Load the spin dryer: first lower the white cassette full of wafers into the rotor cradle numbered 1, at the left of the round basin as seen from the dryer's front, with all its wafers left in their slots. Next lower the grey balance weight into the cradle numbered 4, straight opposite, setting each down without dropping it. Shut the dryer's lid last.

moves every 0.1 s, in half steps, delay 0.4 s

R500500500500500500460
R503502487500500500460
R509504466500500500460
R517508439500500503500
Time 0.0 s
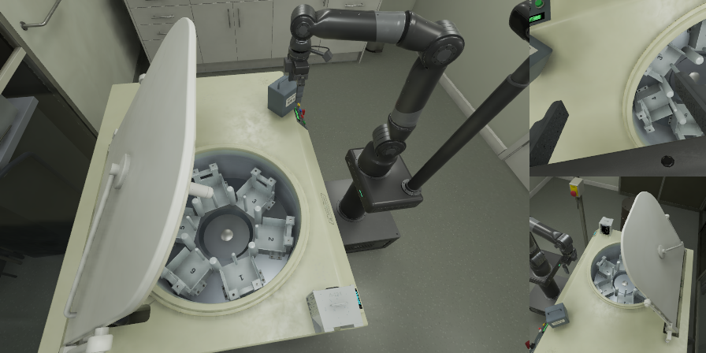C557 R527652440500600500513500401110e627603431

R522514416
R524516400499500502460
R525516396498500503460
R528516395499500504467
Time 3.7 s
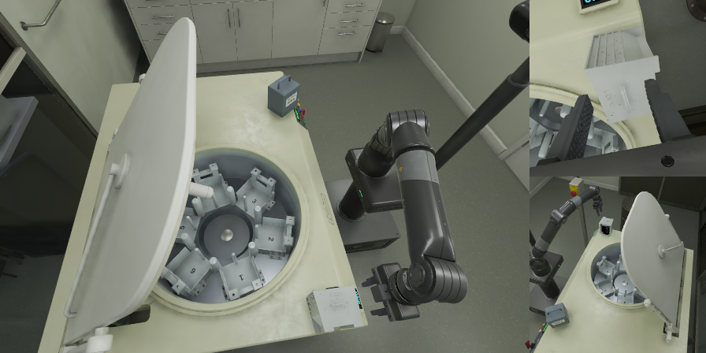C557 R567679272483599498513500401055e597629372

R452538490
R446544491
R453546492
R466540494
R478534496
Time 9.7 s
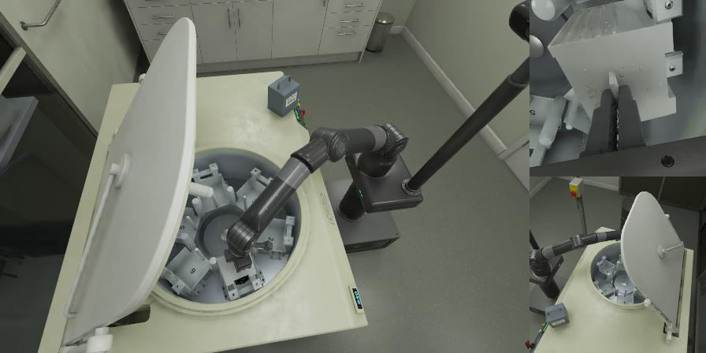C557 R475730307484598493537499407005e553660384

R500542500
R502528501
R502514501
R500510500
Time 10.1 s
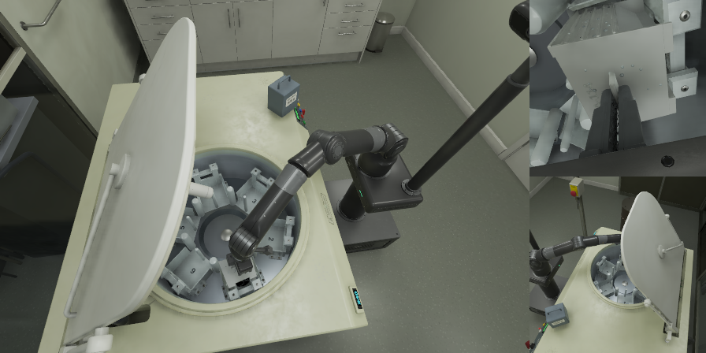C557 R475743307484598493537500407005e551663384

R500510500
hold
hold
R500496500
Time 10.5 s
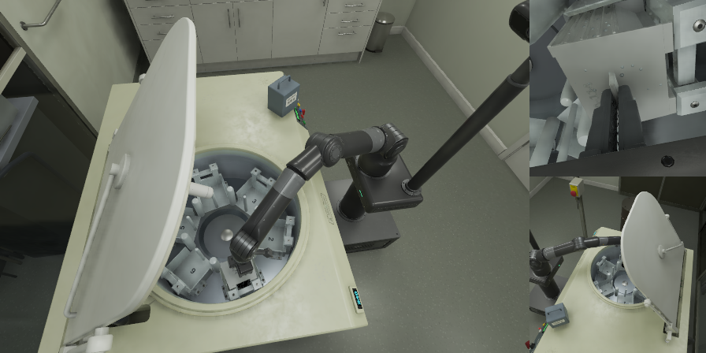C557 R475749308484599493537500407005e550666383

hold
hold
hold
R500500500500500500514
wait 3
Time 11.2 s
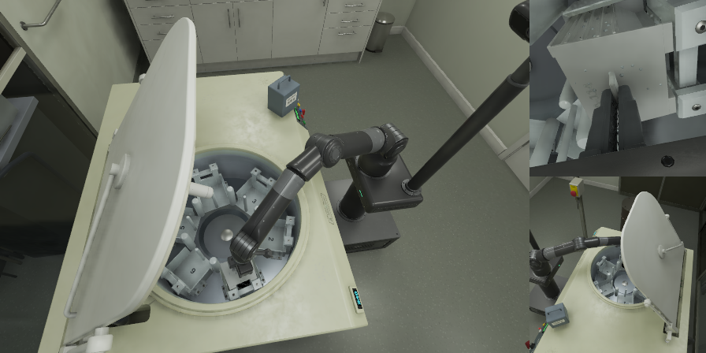C557 R475750307484599493537500407005e550667383

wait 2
R502492501500500500518
R506474502
R509452505
R514426511
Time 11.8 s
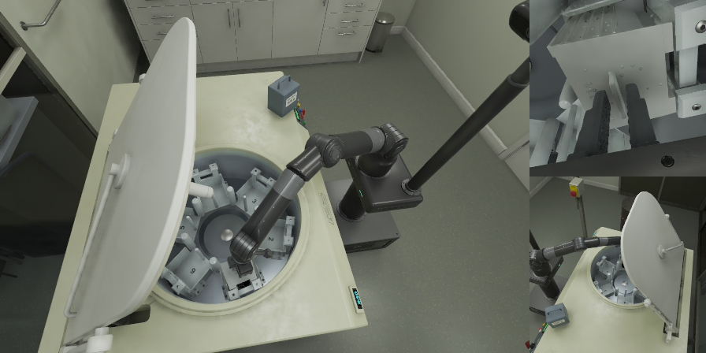C557 R475750307484599493537500407019e550667383

R520410520500498500500
R521400529500494500500
R522402537500494500500
R525402542500494500500
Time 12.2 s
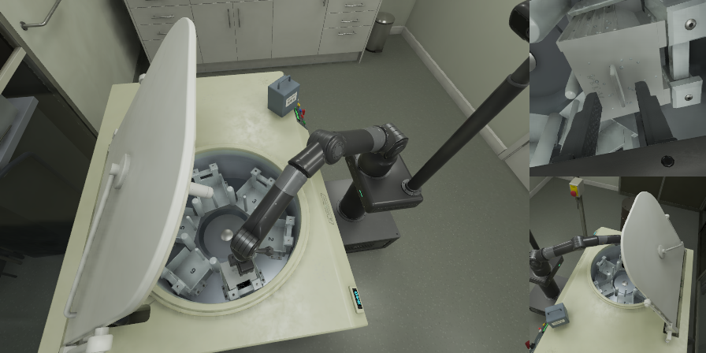C557 R477743308484598493537500407037e551663384

R527404546501494498500
R527412556501492498500e530440556
R526422568500492500518e533440566
R527436582500494500500
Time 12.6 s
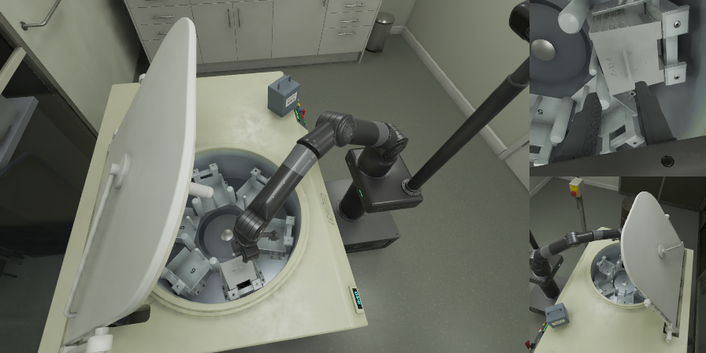C557 R481722315484598492541500409037e557649391

R529452590501494498500
R527466599501494498500
R524478602501494498500
R526484604500496500500
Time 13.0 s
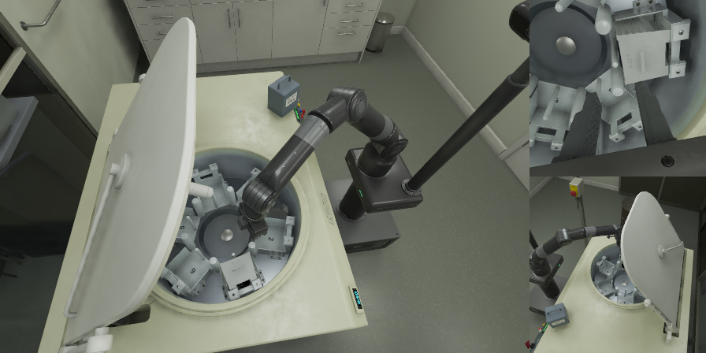C557 R487706326484598492545500411037e564635403

R526486604500496500500
R525486605501494498500
R525488605501494498500e556468551
R525488605500496500500
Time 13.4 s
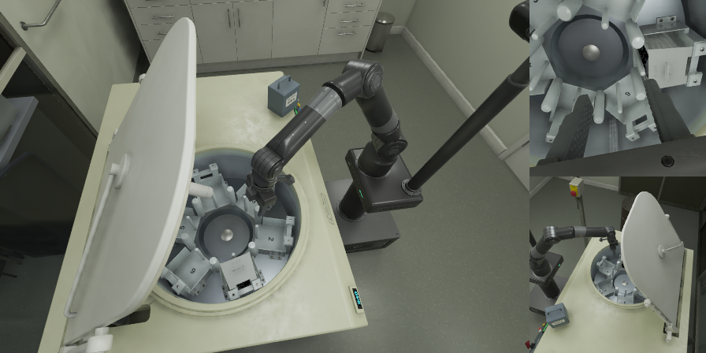C557 R493698349485598491549500413055e574623418

R525486605500496500500
R525486605501494498500
R525486605501494498500
R525488605
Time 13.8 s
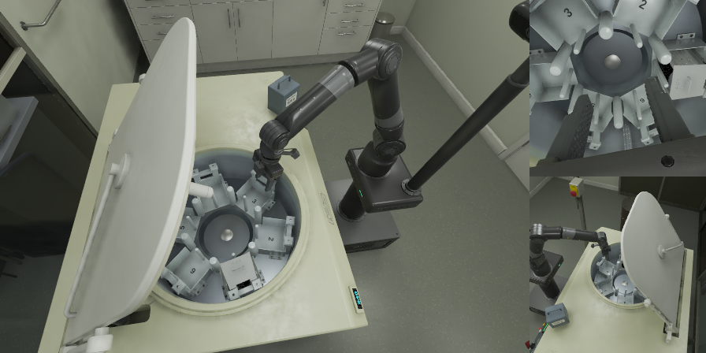C557 R499695371485598491553500415055e587614430

R525488605500496500500
R525488605500494500500
R525486605501494498500
R526486604501496498500
